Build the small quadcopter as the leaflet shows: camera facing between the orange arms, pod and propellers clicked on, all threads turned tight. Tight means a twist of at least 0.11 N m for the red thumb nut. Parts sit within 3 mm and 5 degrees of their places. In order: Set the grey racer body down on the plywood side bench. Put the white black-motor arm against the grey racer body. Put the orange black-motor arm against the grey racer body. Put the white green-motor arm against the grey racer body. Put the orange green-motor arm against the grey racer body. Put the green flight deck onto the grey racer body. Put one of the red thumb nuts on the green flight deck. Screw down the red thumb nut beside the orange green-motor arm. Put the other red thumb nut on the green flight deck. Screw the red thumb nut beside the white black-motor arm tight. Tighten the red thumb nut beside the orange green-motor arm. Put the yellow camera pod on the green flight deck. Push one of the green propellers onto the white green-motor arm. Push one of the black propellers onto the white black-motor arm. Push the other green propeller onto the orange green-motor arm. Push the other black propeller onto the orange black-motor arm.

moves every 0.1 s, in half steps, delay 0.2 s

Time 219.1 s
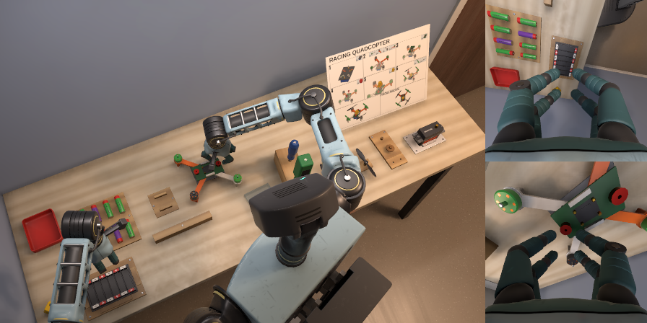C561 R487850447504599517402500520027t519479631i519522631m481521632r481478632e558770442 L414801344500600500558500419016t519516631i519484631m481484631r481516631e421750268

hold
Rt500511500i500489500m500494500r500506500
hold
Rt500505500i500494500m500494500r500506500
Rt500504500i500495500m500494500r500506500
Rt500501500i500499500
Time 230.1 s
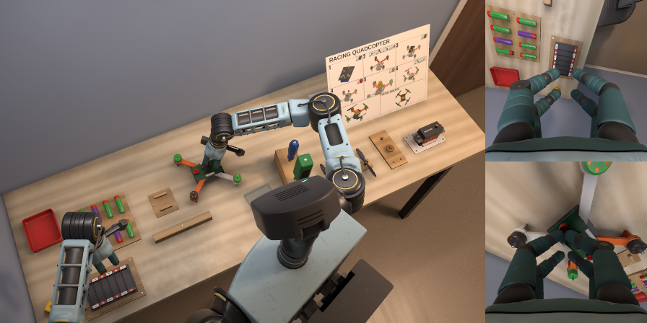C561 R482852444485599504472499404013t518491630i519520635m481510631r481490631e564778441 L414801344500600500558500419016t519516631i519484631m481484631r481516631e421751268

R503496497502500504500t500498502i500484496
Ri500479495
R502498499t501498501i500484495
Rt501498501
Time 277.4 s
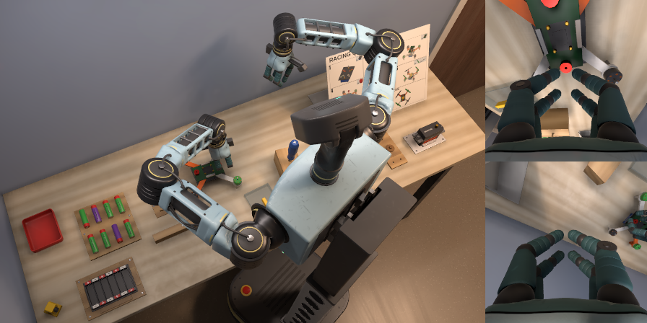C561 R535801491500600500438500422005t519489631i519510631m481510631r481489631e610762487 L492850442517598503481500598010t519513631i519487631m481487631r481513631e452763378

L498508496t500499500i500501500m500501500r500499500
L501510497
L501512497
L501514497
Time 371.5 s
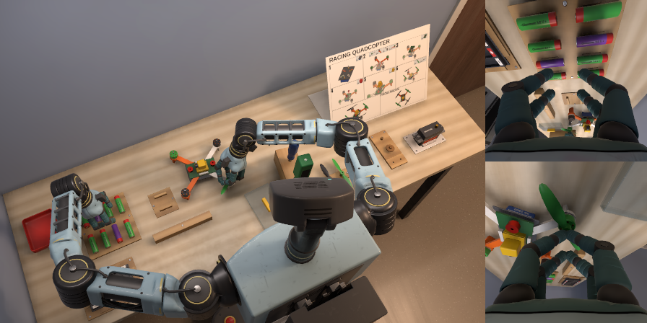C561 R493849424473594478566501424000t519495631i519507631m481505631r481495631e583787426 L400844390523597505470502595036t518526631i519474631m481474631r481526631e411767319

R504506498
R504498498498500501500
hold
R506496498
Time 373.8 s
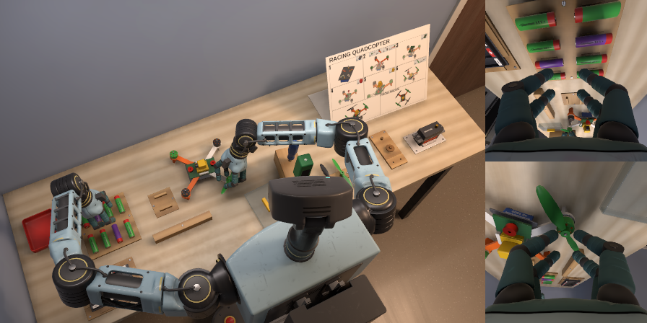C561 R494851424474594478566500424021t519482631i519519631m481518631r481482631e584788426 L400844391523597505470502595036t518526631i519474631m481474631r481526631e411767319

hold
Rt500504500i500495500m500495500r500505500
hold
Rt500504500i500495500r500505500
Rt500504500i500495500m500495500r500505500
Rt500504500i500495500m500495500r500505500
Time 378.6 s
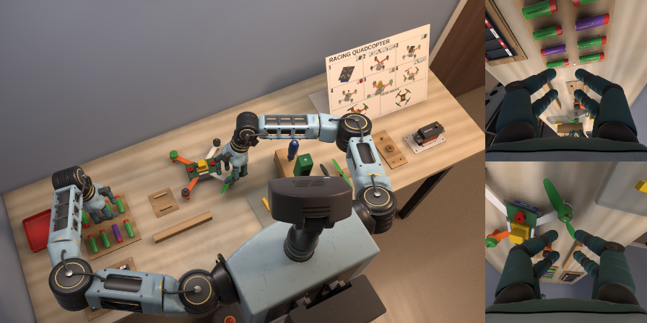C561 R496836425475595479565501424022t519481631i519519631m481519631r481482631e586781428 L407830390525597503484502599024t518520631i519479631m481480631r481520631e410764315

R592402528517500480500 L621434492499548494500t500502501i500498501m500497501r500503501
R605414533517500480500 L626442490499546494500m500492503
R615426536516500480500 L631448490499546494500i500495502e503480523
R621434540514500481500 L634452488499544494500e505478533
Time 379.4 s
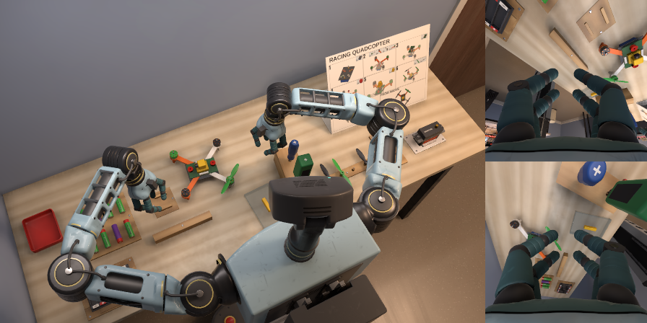C561 R530809436495600496565501424022t519481631i519519631m481519631r481482631e608765426 L448811388527596489534501594021t518519631i519481631m481481631r481519631e411757320

R626466540505500491500 L645468488498530494500
R607474533 L645470488498528494500e527474578
R585480525 L644472486498526494500e536470585
R552488515 L645474488500522496500e544470588
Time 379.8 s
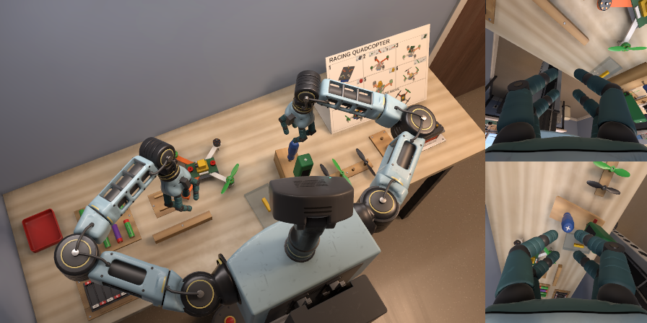C561 R551803443499600500565501424022t519481631i519519631m481519631r481482631e622763419 L472806386526595483551501586022t518519631i519481631m481481631r481519631e414754331

R525494507 L646476486500520496500e552474591
L649478487498516496500e562476595
L648480485498514496500e572474593
L649480487498512496500e585474592
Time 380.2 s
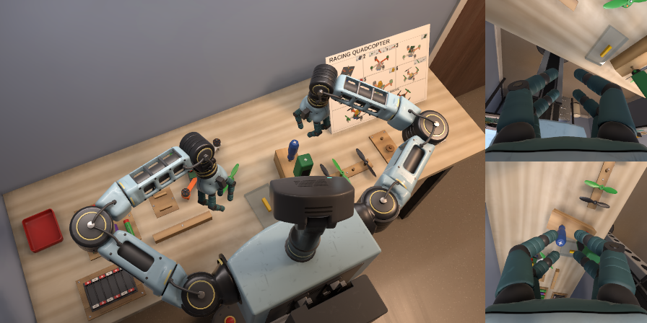C561 R557801445499600500565500424022t519481631i519519631m481519631r481482631e626763416 L496802384525595480561501579022t518519631i519481631m481481631r481519631e423749346

L649480487500510496500e593474584
L646480486
L642482485500504496500
L623486487
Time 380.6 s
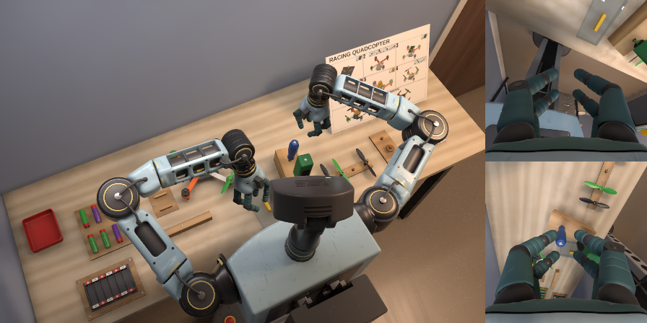C561 R557801446500600500565500424022t519481631i519519631m481519631r481482631e626763416 L520798382524594478566501575022t518519631i519481631m481481631r481519631e438744361

L597490489498502496500
L560494492
hold
hold
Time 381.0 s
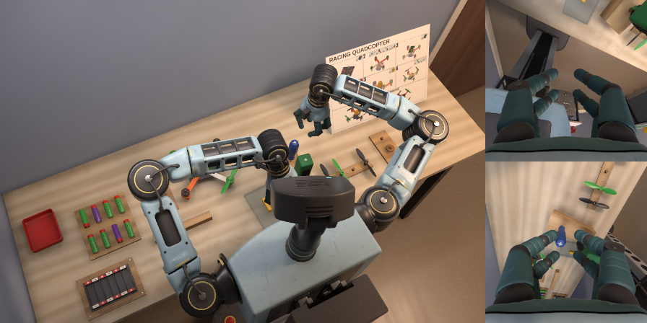C561 R558802446500600500565500424022t519481631i519519631m481519631r481482631e626763416 L538797381524594477567501574022t518519631i519481631m481481631r481519631e452742369

hold
hold
hold
hold
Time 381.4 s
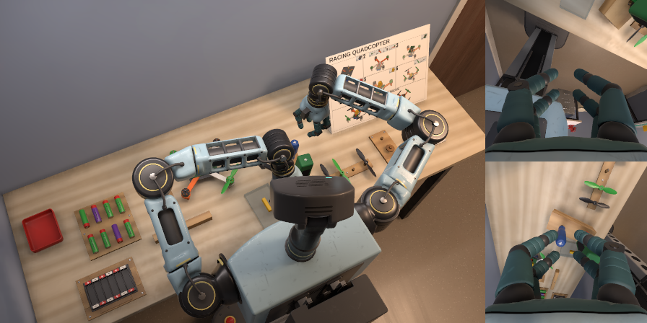C561 R557801446500600500565500424022t519481631i519519631m481519631r481482631e626763416 L539796381525594477567500574022t518519631i519481631m481481631r481519631e452742369

hold
R498500496 L498500496
R496500495
hold
hold
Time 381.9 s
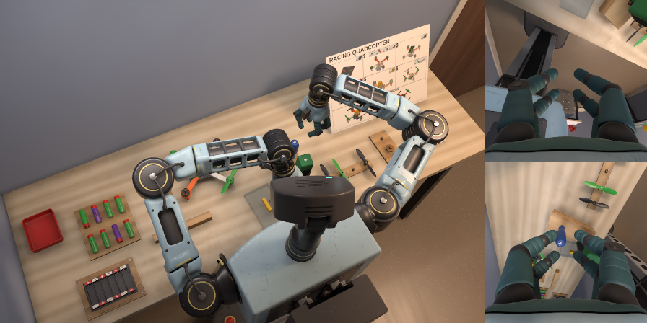C561 R557802446500600500565500424022t519481631i519519631m481519631r481482631e626763416 L539797381525594477567500574022t518519631i519481631m481481631r481519631e452742369

hold
hold
B501496500
B503488500
L501500497 B505479500
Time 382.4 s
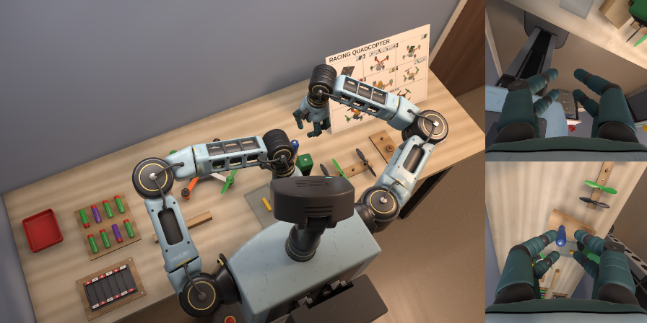C561 R557802445500600500565500424022t519481631i519519631m481519631r481482631e626763417 L539797381525594477567500574022t518519631i519481631m481481631r481519631e452742369

B507472500
B509464500
R504500500 B511457499
B512451499
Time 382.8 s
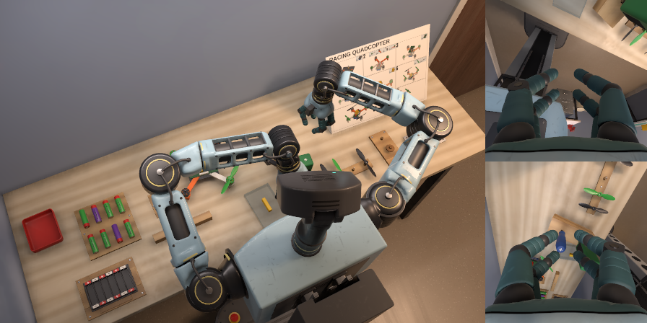C561 R564802451500600500565500424022t519481631i519519631m481519631r481482631e635763424 L546797386526594477567500574022t518519631i519481631m481481631r481519631e461742377

B514446500
B515442500
B515439500
B515437499
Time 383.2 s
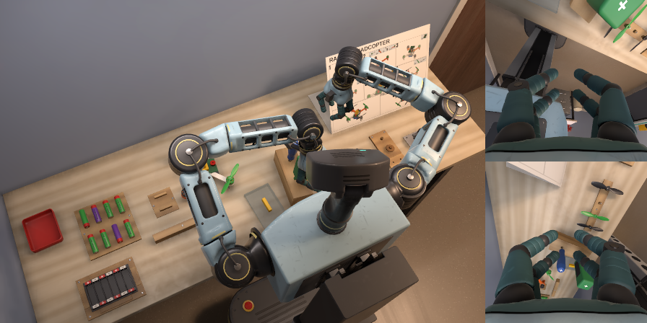C561 R581802465500600500565500424022t519481631i519519631m481519631r481482631e653763438 L562797400526594477567500574022t518519631i519481631m481481631r481519631e479742391

B516436500
B516436500
B516437500
B515440499
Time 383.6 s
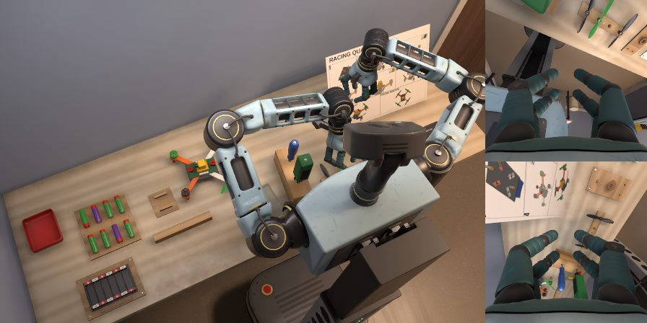C561 R605802484500600500565500424022t519481631i519519631m481519631r481482631e674763455 L587797419525594477567500574022t518519631i519481631m481481631r481519631e500742408

B514444499
B513449500
B512455500
B510462500
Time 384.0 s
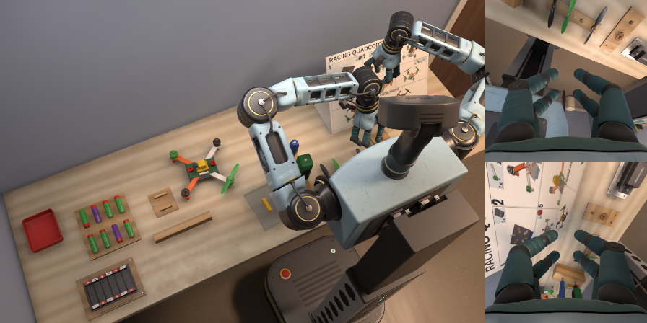C561 R623802498500600500565500424022t519481631i519519631m481519631r481482631e693763471 L604797434525594476567501574022t518519631i519481631m481481631r481519631e519742424

B508469500
B506477500
B503485500
B501493500
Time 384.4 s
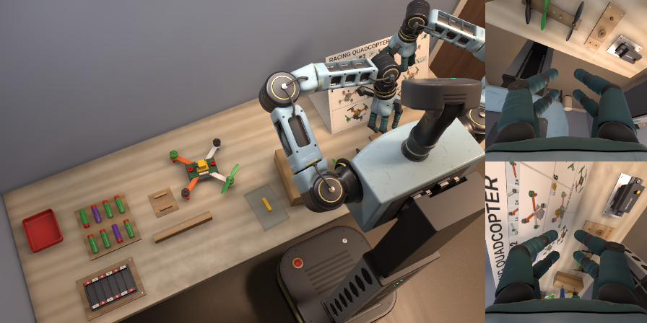C561 R634802508500600500565500424022t519481631i519519631m481519631r481482631e703763480 L616797444525594476567500574022t518519631i519481631m481481631r481519631e529742433

hold
hold
hold
hold
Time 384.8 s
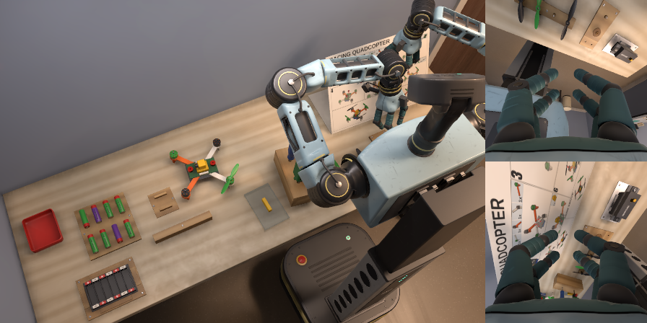C561 R636802510500600500565500424022t519481631i519519631m481519631r481482631e705763481 L618797445525594477567500574022t518519631i519481631m481481631r481519631e531742434

hold
hold
hold
hold
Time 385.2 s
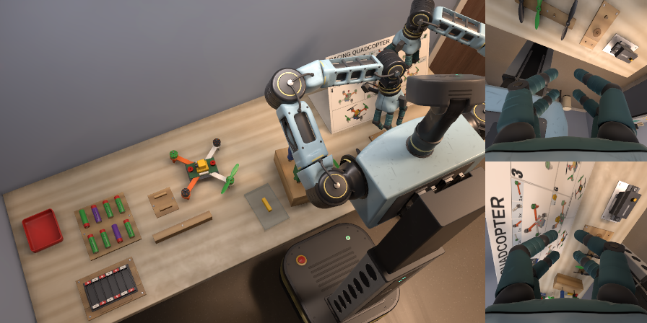C561 R637802510500600500565500424022t519481631i519519631m481519631r481482631e705763480 L618797445525594476567500574022t518519631i519481631m481481631r481519631e531742434

hold
hold
hold
L501520497
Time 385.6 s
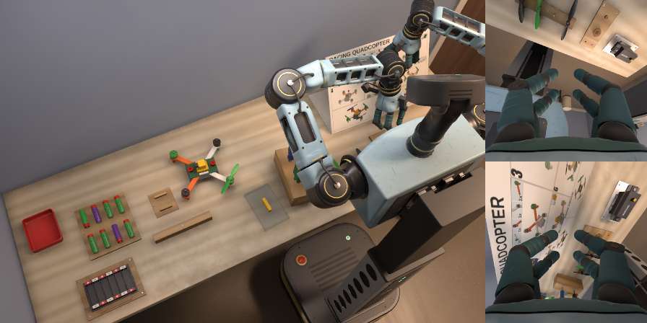C561 R636802510500600500565500424022t519481631i519519631m481519631r481482631e705763481 L618797445525594477567500574022t518519631i519481631m481481631r481519631e531742434

L501544497
L501580497
L501604497
L501622497
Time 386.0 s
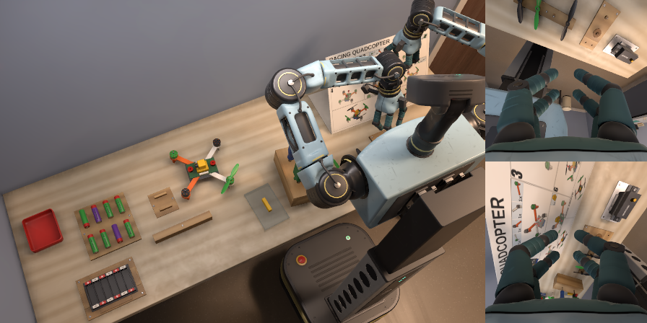C561 R636802510500600500565500424022t519481631i519519631m481519631r481482631e705763481 L618803445525594476567500574022t518519631i519481631m481481631r481519631e531744435

L501630497
L501634497
L501636497
L500628496
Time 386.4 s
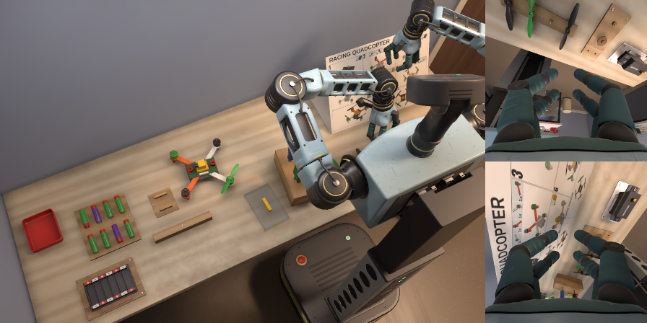C561 R636802510500600500565500424022t519481631i519519631m481519631r481482631e705763481 L618821445525594476567501574022t518519631i519481631m481481631r481519631e533754438

L498618496
L498594496
L497570497
L499542498
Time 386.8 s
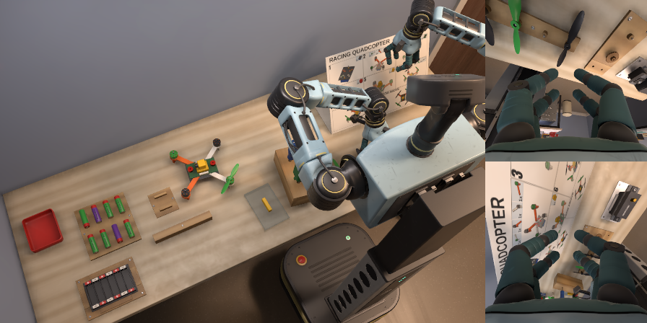C561 R636802510500600500565500424022t519481631i519519631m481519631r481482631e705763481 L619843445525594476567501574022t518519631i519481631m481481631r481519631e536764440

hold
hold
hold
hold
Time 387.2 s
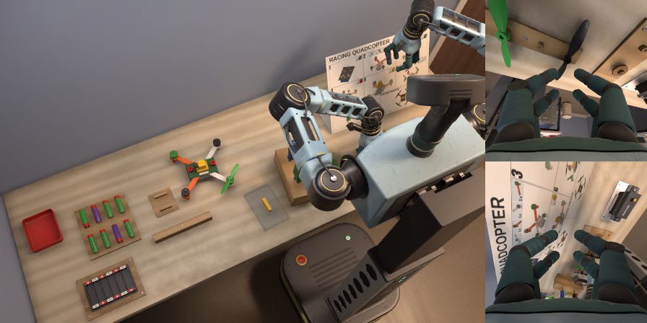C561 R636802510500600500565500424022t519481631i519519631m481519631r481482631e705763481 L619850445525594476567500574022t518519631i519481631m481481631r481519631e537766441

hold
L502510495502502499500
L506522493
L508536492
L504544494
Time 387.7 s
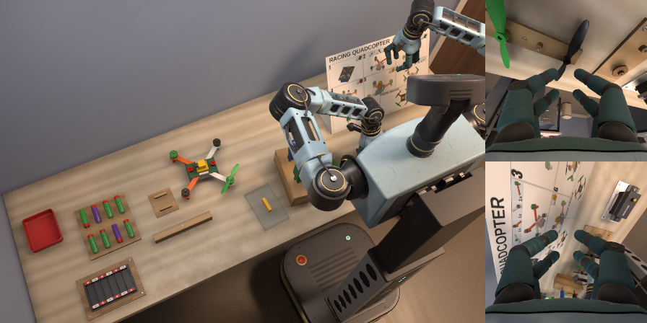C561 R636802510500600500565500424022t519481631i519519631m481519631r481482631e705763481 L619852445525594477568500574022t518519631i519481631m481481631r481519631e538767441

L500542496
L499534498
L499522498
hold
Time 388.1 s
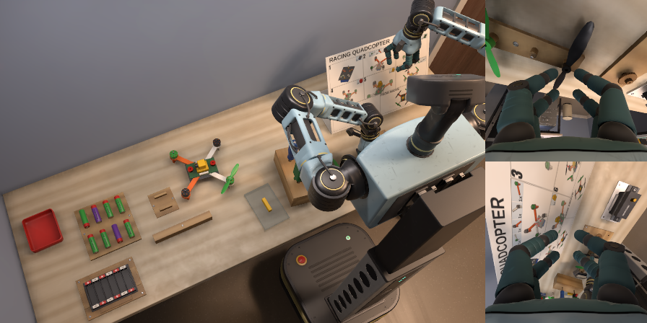C561 R636802510500600500565500424022t519481631i519519631m481519631r481482631e705763481 L620859444525594477568500573022t518519631i519481631m481481631r481519631e540771441

hold
hold
hold
Lt500495500i500505500m500505500r500495500
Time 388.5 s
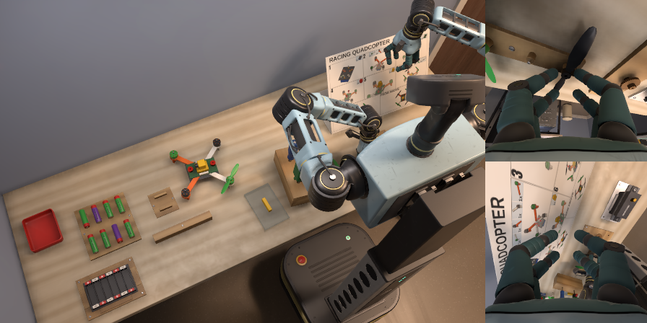C561 R636802510500600500565500424022t519481631i519519631m481519631r481482631e705763481 L620860444525594477568500573022t518519631i519481631m481481631r481519631e540772441

hold
Lt500495500i500505500m500505500r500495500
Lt500495500i500505500m500505500r500495500
Lt500495500i500505500m500505500r500495500
Lt500499500i500501500m500505500r500495500
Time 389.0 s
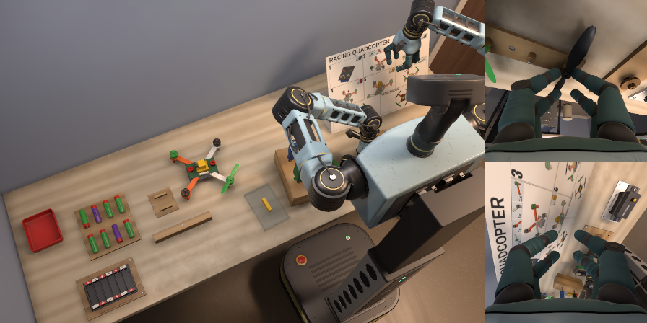C561 R636802510500600500565500424022t519481631i519519631m481519631r481482631e705763481 L620860444525594477568500573012t518514631i519485631m481486631r481514631e540772441

Lm500505500r500495500
Li500500499m500505500r500495500
Lm500505500r500495500
Lt500496499i500505499m500503499r500497499
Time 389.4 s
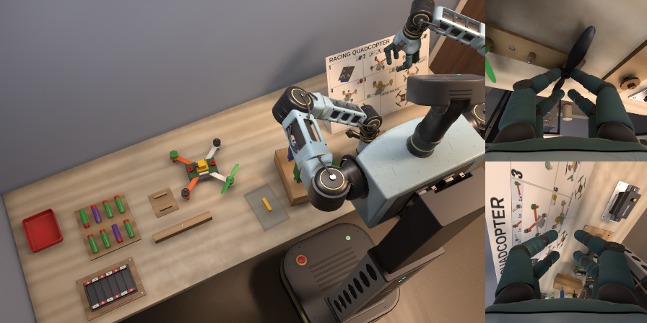C561 R636802510500600500565500424022t519481631i519519631m481519631r481482631e705763481 L620860444525594477568500573011t518513631i519486632m481492631r481508631e540772441

Lt500493497i500512496m500508496r500492496
Lt500489495i500517493m500513492r500486492
Lt500489495i500518492m500514492r500486492
Lr500486492
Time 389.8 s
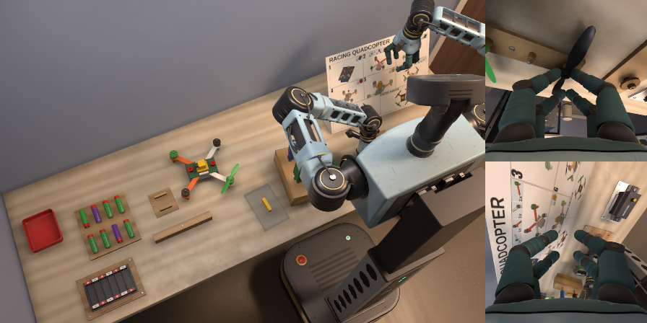C561 R636802510500600500565500424022t519481631i519519631m481519631r481482631e705763481 L620860444525594477568500573009t518512631i519487631m481494631r481506631e540772441

hold
hold
L499480498r500487493
L499460498
L499434498e489454500
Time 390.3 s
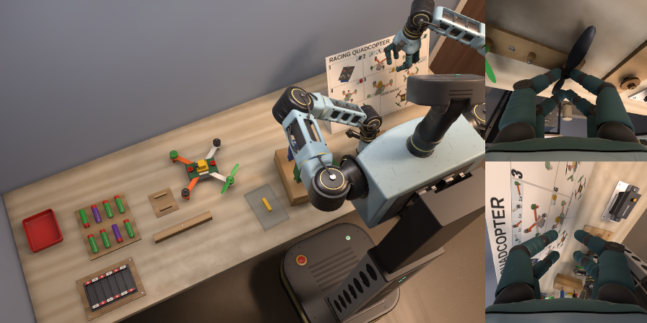C561 R636802510500600500565500424022t519481631i519519631m481519631r481482631e705763481 L620859444525594477568500573008t518511630i519487631m481494630r481505630e540772441

L497418497e483448496
L481412506501498502500
L461416516500496500500
L428434535500492500500
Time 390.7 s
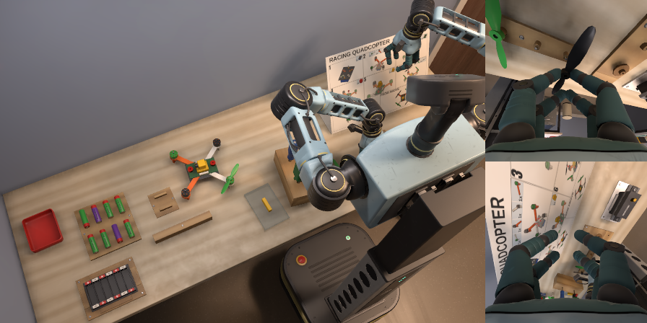C561 R636802510500600500565500424022t519481631i519519631m481519631r481482631e705763481 L619847445525594477568499574008t518511630i519487631m481494630r481505630e537764441

L401450549498490501500
L380466560498486501500
L372474563498486501500
L367482561500484500500
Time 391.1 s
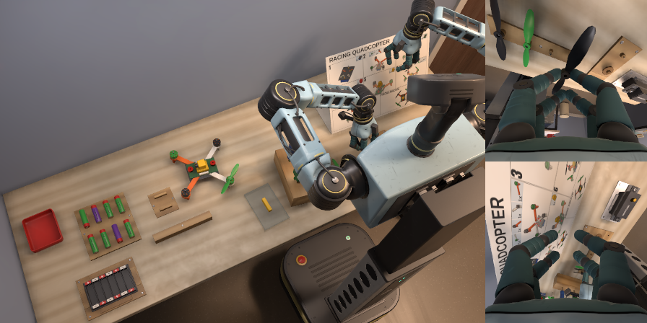C561 R636802510500600500565500424022t519481631i519519631m481519631r481482631e705763481 L602837454527594479562500578008t518511630i519487631m481494630r481505630e525759435

L366486559501484502500
L365488555501484502500
L363490552499484503500
L360492549498482501500
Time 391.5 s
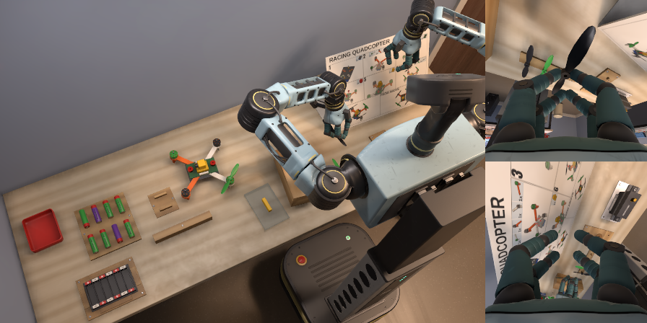C561 R636802510500600500565500424022t519481631i519519631m481519631r481482631e705763480 L583835463528594481556499583008t518511630i519487631m481494630r481505630e512758426

L358494545498482501500
L358496539501482502500
L357496533501480502500
L356498524501480502500
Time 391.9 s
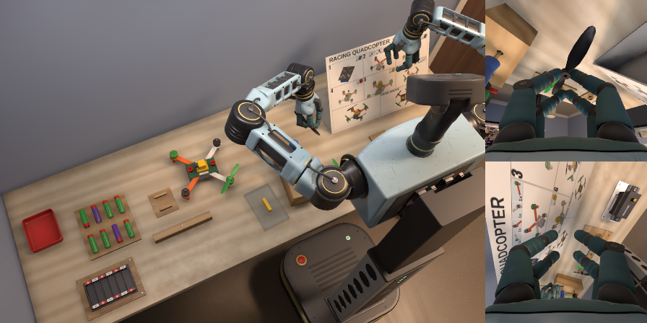C561 R636802510500600500565500424022t519481631i519519631m481519631r481482631e705763480 L560833471531594484547500588008t518511630i519487631m481494630r481505630e504759418

L354500519499478503500e476504464
L354502510499478503500e478502464
L355504501499478503500
L354506488501478502500
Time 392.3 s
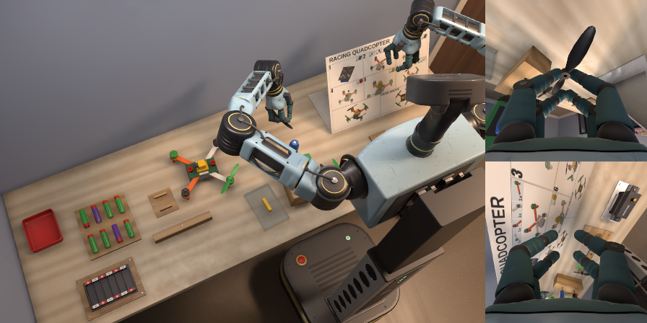C561 R636802510500600500565500424022t519481631i519519631m481519631r481482631e705763480 L536833475532594487536500593008t518511630i519487631m481494630r481505630e499760411

L356510479501476502500
L360516466501476502500
L364522456499476503500
L372530450499478503500
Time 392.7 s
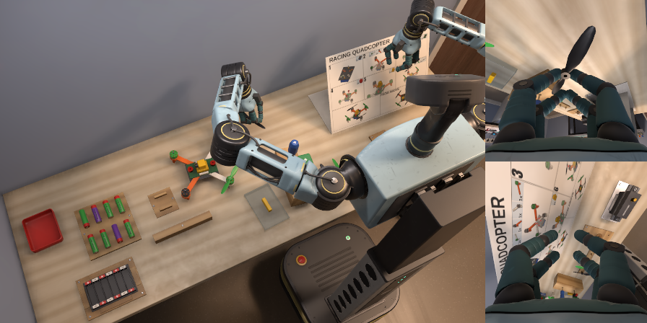C561 R636802510500600500565500424022t519481631i519519631m481519631r481482631e705763480 L512835473533594492523500597008t518511630i519487631m481494630r481505630e495762403

L385536449499478503500
L417546459498484501500
L450548474
L478536485501496502500
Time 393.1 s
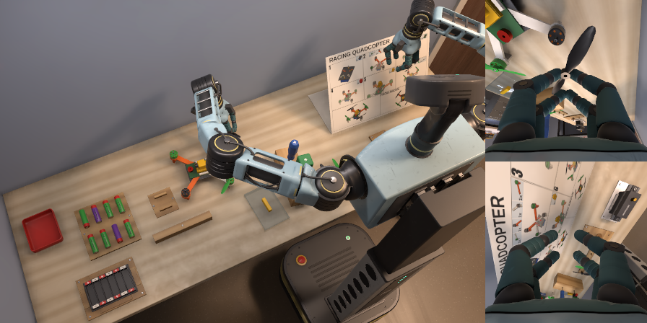C561 R636802510500600500565500424022t519481631i519519631m481519631r481482631e705763480 L492840465534594495511501599008t518511630i519487631m481494630r481505630e492766397

L493518494501498502500
hold
hold
hold
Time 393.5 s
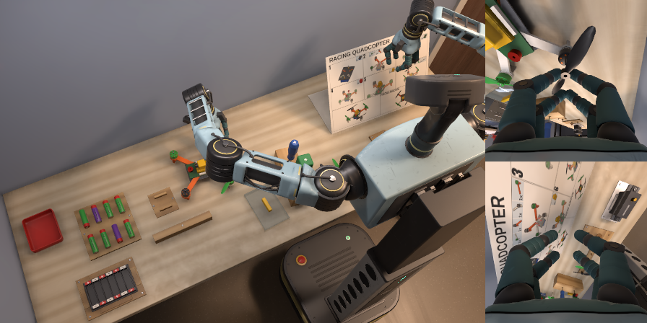C561 R636802510500600500565500424022t519481631i519519631m481519631r481482631e705763480 L489845464534594496509501600008t518511630i519487631m481494630r481505630e492768397

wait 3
L502498499
hold
hold
L504512498e503502512
L504524498e504506516
L504524498
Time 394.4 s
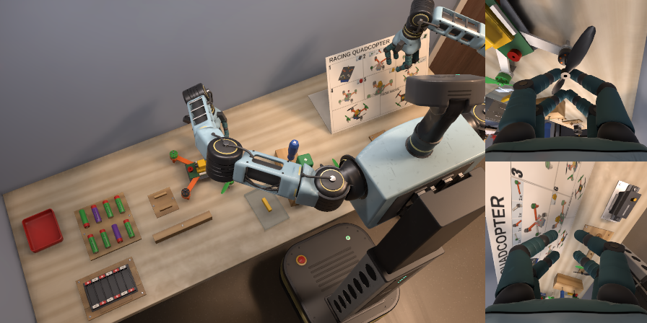C561 R636802510500600500565500424022t519481631i519519631m481519631r481482631e705763480 L489845464534594496509501600008t518511630i519487631m481494630r481505630e493768397

hold
hold
hold
hold
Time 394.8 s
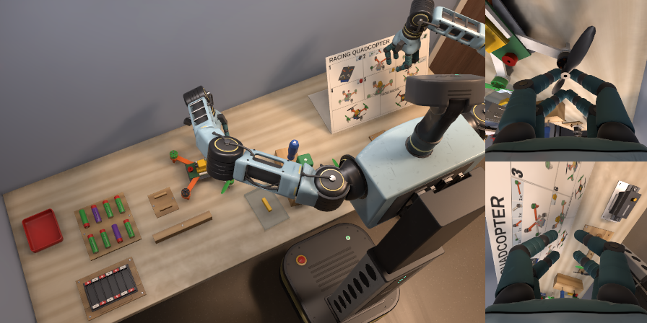C561 R636802510500600500565500424022t519481631i519519631m481519631r481482631e705763480 L489849464534594496509501600008t518511630i519487631m481494630r481505630e493768398

L499500498
L499502498
L499506498
L501508497t500490496i500518491
L501510497
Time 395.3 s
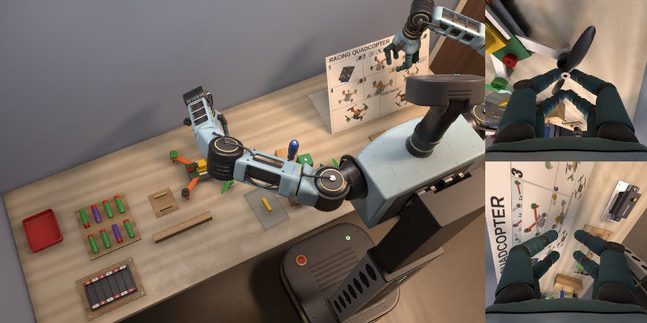C561 R636802510500600500565500424022t519481631i519519631m481519631r481482631e705763480 L489849464534594496509501600008t518511630i519487631m481494630r481505630e493769398

L501510497
hold
hold
hold
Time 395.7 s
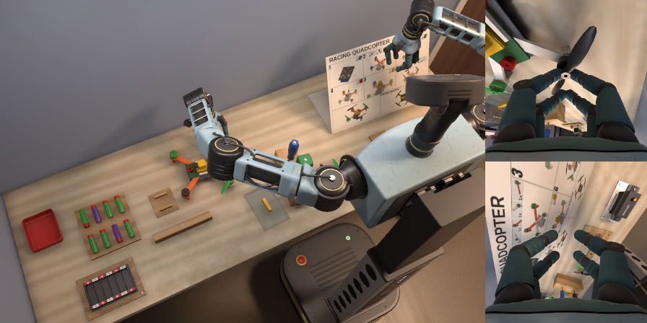C561 R636802510500600500565500424022t519481631i519519631m481519631r481482631e705763480 L489851464533594496509501600007t518511631i519488631m481494630r481505630e493769399

Lt500495499i500509497m500507497r500493497
Lt500499500i500500501m500501500r500501500
Lt500502500i500498500m500498500r500502500
Lt500504500i500496500m500496500r500504500
L501500497t500506499i500494499m500491500r500508500
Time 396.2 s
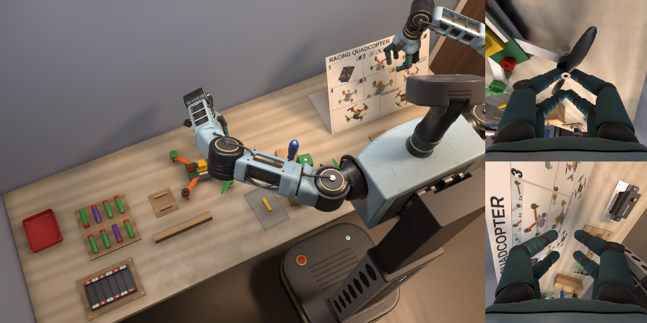C561 R636802510500600500565500424022t519481631i519519631m481519631r481482631e705763480 L489851464533594496509501600010t518512631i519486632m481494630r481507630e493770399

Lt500506499i500494499m500491500r500509500
Lt500502500i500498500
Li500501500m500495500
L501496497
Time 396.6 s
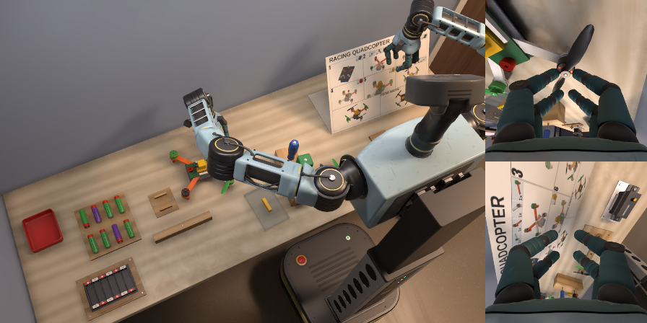C561 R636802510500600500565500424022t519481631i519519631m481519631r481482631e705763480 L489851464534594496509501600021t518518630i519481631m481486630r481514631e493770399

L501490497502500499500
L500486496
L501482497
L501484497
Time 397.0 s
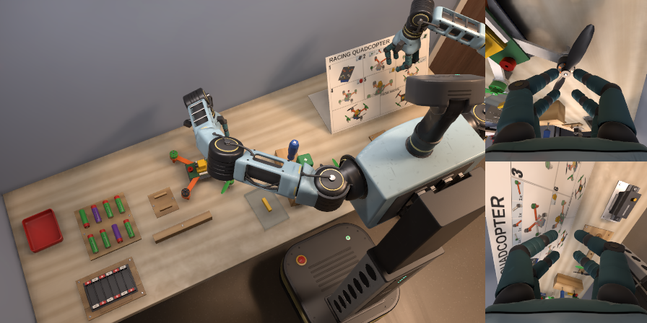C561 R636802510500600500565500424022t519481631i519519631m481519631r481482631e705763480 L489850464534594496509501600019t518517631i519482631m481483631r481517630e493769398

hold
hold
hold
hold
